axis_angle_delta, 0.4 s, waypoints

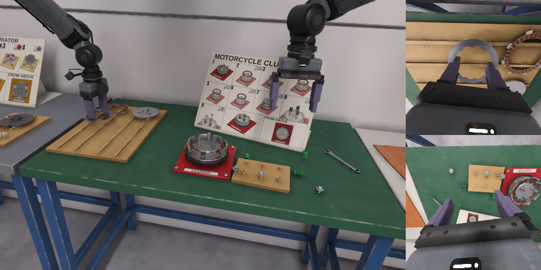R 147 -286 222, -11 -2 -99, -17 99 0, 94. L 298 380 64, 0 0 -100, 99 -16 0, 59. Base. Camera -579 -187 488, 87 17 -46, 20 -98 3

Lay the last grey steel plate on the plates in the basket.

right position: 0.0 0.0 0.0
left position: -2.1 -7.6 4.4; rotation: -0.02 0.14 -0.99 3.7; gripper: 6.4
base: 0.0 0.0 0.0
